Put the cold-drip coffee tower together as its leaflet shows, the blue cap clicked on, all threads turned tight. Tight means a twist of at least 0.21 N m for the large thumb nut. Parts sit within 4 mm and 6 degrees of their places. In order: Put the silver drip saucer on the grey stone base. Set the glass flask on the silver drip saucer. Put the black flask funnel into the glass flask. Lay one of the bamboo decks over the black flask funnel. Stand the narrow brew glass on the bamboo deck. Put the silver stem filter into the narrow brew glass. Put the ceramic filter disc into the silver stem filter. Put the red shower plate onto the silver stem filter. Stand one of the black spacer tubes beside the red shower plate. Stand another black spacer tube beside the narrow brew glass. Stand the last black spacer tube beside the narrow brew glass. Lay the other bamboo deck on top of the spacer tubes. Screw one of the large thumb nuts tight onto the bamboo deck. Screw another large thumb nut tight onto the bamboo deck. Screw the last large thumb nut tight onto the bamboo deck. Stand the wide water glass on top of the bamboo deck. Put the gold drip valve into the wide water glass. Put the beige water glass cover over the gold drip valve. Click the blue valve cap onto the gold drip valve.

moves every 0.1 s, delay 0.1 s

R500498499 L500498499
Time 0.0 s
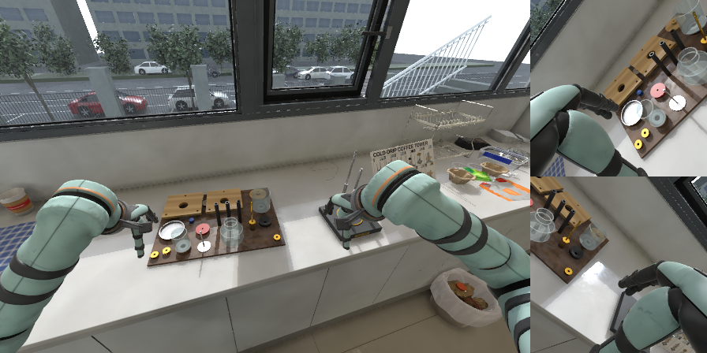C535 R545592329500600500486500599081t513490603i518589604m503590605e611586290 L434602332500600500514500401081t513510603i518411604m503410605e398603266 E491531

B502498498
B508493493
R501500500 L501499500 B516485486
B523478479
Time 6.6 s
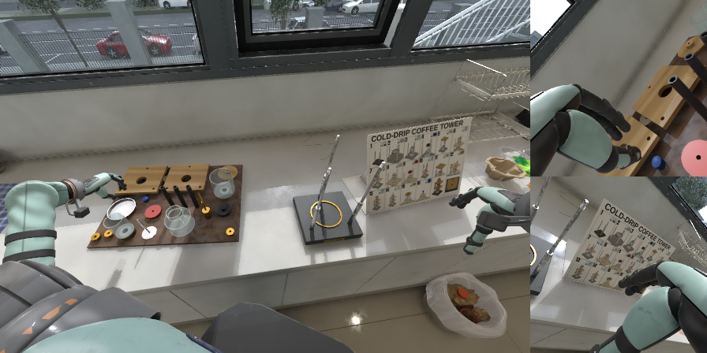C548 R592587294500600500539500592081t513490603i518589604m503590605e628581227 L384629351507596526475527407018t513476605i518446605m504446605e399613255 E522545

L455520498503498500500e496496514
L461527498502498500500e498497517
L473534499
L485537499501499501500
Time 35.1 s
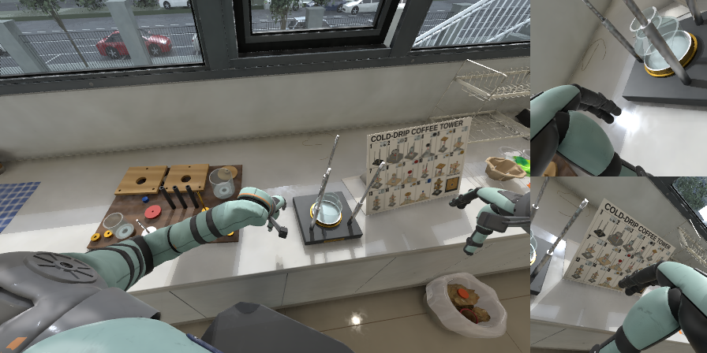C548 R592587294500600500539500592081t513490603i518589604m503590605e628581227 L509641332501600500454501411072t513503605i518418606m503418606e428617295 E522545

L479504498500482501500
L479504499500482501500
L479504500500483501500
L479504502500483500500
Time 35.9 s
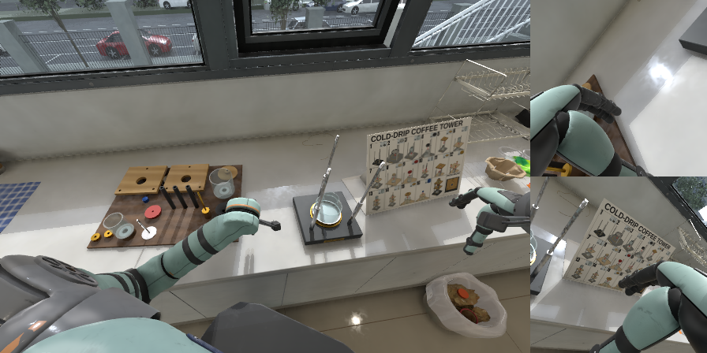C548 R592587294500600500539500592081t513490603i518589604m503590605e628581227 L490645334500600500508500400072t513503605i518418606m503418606e428625279 E522545

L480504508500482500500
L480504510501482500500
L479504512501482501500
L480504513500482501500
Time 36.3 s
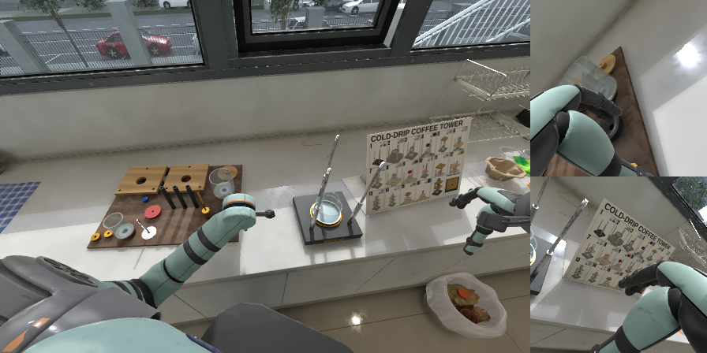C548 R592587294500600500539500592081t513490603i518589604m503590605e628581227 L481647338500600500535500406072t513503605i518418606m503418606e432627274 E522545

L480504515500482500500e510501502
L480504516500483500500e509500506
L480504517500483501500e511500507
L480504519500482501500e512500509
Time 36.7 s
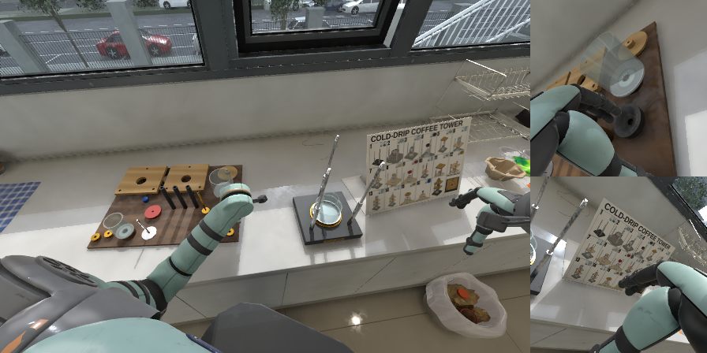C548 R592587294500600500539500592081t513490603i518589604m503590605e628581227 L473650345500600499559499419072t513503605i518418606m503418606e436628274 E522545

L480503520501482500500
L481503519501483500500
L483502517501485501500
L487502512500489501500
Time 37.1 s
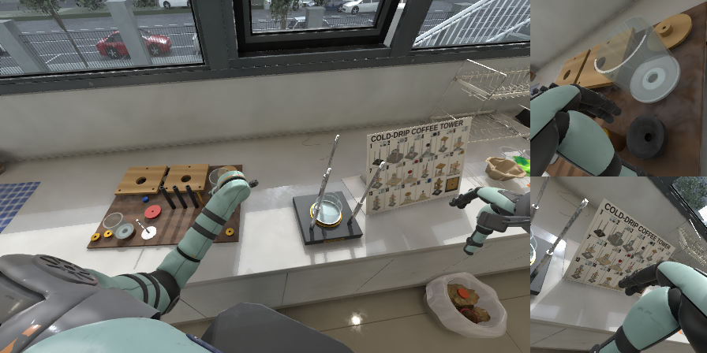C548 R592587294500600500539500592081t513490603i518589604m503590605e628581227 L464652354500600500579500438072t513503605i518418606m503418606e442627278 E522545

L493501506500494500500
hold
L499498500
hold
hold
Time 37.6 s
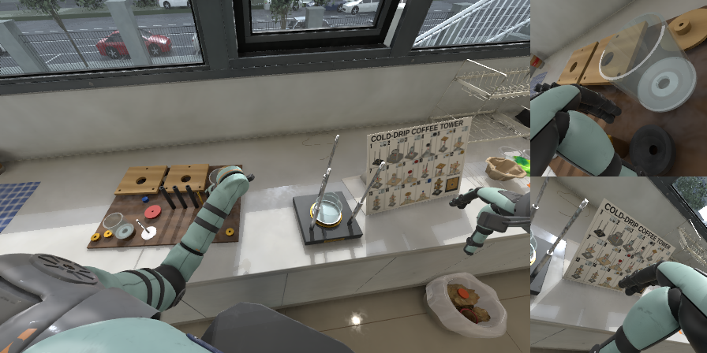C548 R592587294500600500539500592081t513490603i518589604m503590605e628581227 L462653357500600499583500445072t513503605i518418606m503418606e444626281 E522545

hold
hold
L500499500
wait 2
L499505499
L499511499501500500500
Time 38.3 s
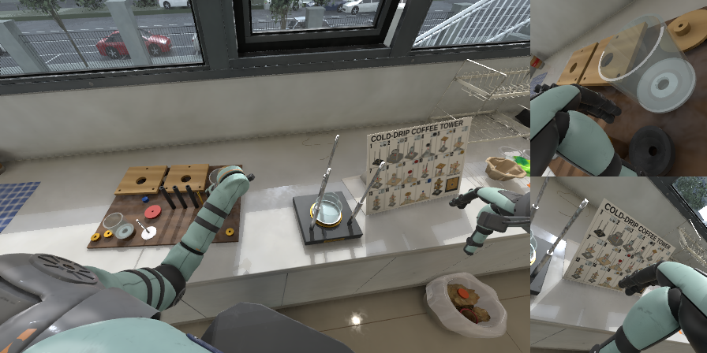C548 R592587294500600500539500592081t513490603i518589604m503590605e628581227 L462653357500600500583500445072t513503605i518418606m503418606e444626281 E522545

L499514500
L499516500e491498502
L499515499
L499512499
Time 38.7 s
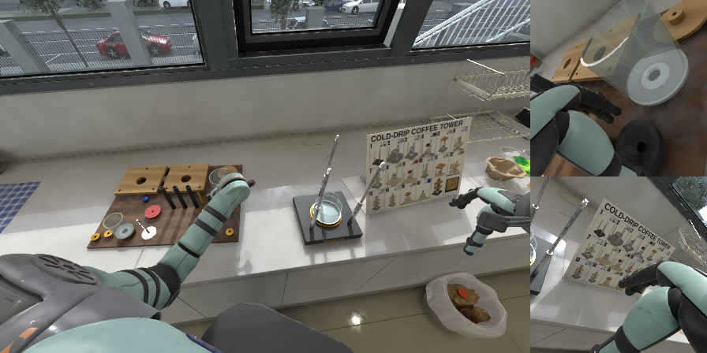C548 R592587294500600500539500592081t513490603i518589604m503590605e628581227 L462660357499600500583501445072t513503605i518418606m503418606e441626281 E522545

L499510499
L500508499
hold
hold
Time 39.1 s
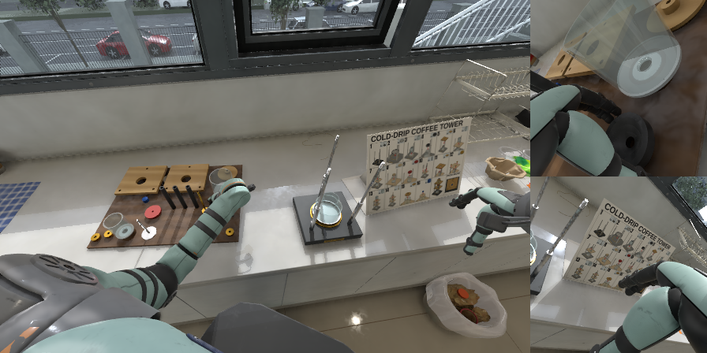C548 R592587294500600500539500592081t513490603i518589604m503590605e628581227 L462665357500600500583501445072t513503605i518418606m503418606e440626281 E522545

L499499500
hold
Lt500498500i500502500m500502500
Lt500496500i500504500m500504500
Lt500496500m500504500
Lt500496500i500504500m500504500
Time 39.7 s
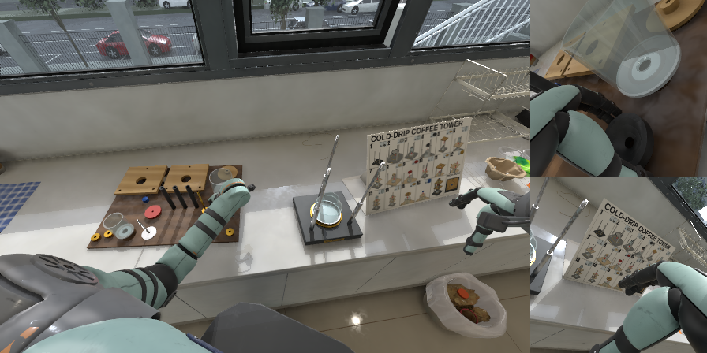C548 R592587294500600500539500592081t513490603i518589604m503590605e628581227 L462665357500600500583500445067t513500605i517421606m503421606e440626281 E522545

Lt500496500i500504500m500505500
Lt500496500i500504500
Lt500496500i500504500m500505500
Lt500496500i500504500m500505500
Lt500496500i500504500m500505500
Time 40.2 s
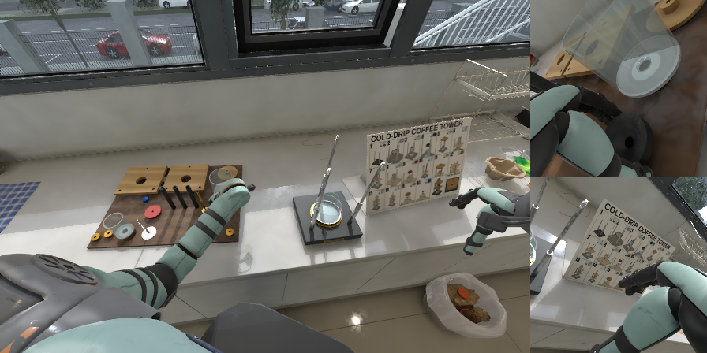C548 R592587294500600500539500592081t513490603i518589604m503590605e628581227 L462665357500600500583500445056t513495605i517427606m503427606e440626281 E522545

Lt500501500i500499500m500500499
Lt500492500i500504500m500502499
Lt500482499i500509500m500505499
Lt501475497i500515499m500508499
hold
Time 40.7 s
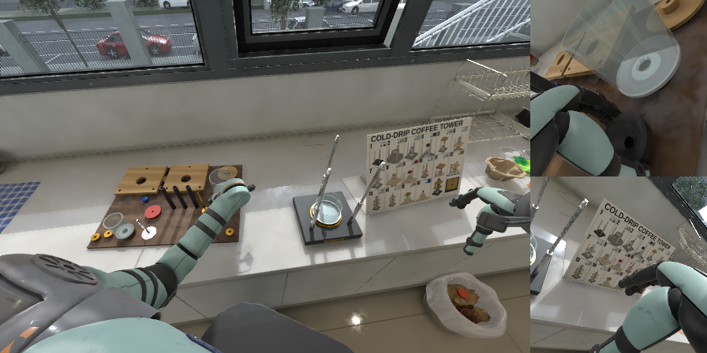C548 R592587294500600500539500592081t513490603i518589604m503590605e628581227 L462665357500600500583500445053t513493605i518428606m503428605e440626281 E522545

Lt501477496i500516498m501510498
hold
Li499516498
L500497499i499515498m500510499
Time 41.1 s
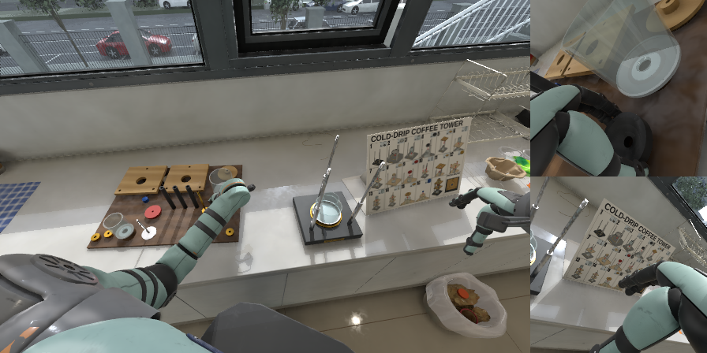C548 R592587294500600500539500592081t513490603i518589604m503590605e628581227 L462665357500600500583500445051t513492605i518429606m504429605e440626281 E522545

L500489499
L500478499
L501466498500502500500e507500501
L504456497500504500500t502476497m500509499e510500502
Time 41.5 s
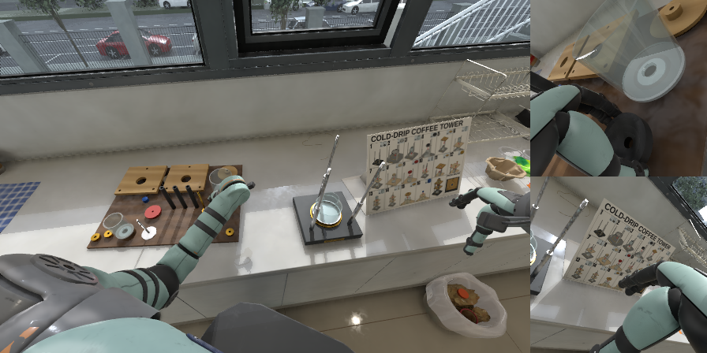C548 R592587294500600500539500592081t513490603i518589604m503590605e628581227 L462660357500600500583500445051t512493604i518430605m503429605e441626281 E522545

L510452494500509500500e514501501
L516454491500514500500e515501501
L518461489500516501500e511500501
L519469488500518501500
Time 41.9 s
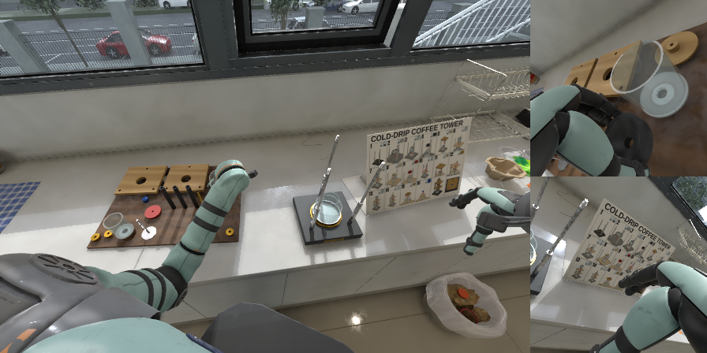C548 R592587294500600500539500592081t513490603i518589604m503590605e628581227 L466641355501600501575500434051t513493605i518430605m503429605e446627281 E522545

L520475488499518500500
L520480488499518500500
L520482489500518500500
L520484490500518500500e500499504
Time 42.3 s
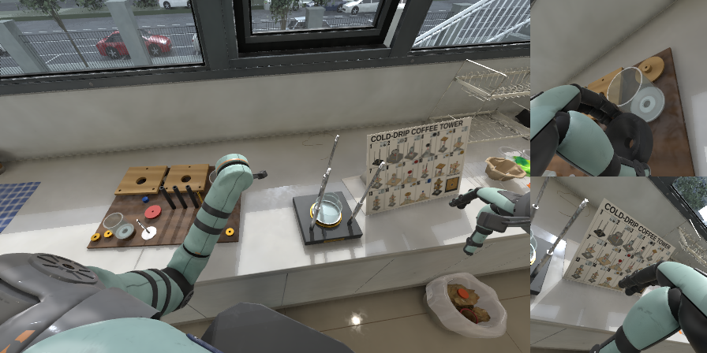C548 R592588294500600500539500592081t513490603i518589604m503590605e628581227 L475630350500600500554500416051t513493605i518430605m503429605e449627281 E522545

L520486491500518500500e499498506
L520487492500518500500e501498506
L520488493499518500500e501497507
L520488494499518499500
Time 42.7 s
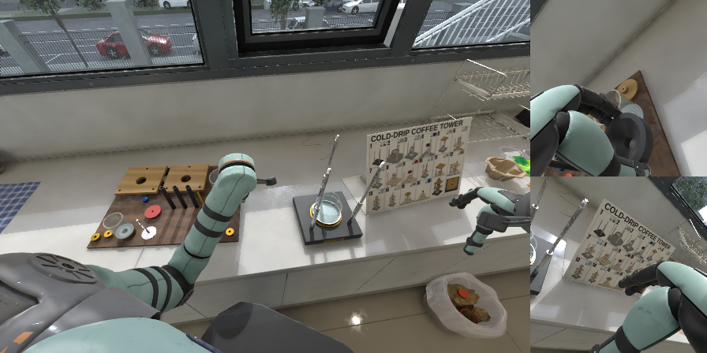C548 R592587294500600500539500592081t513490603i518589604m503590605e628581227 L484624346499600501529501404051t513493605i518430605m503429605e449626282 E522545

L520489495500518499500
L520491495500518500500
L520492496500518500500
L521492497500518499500
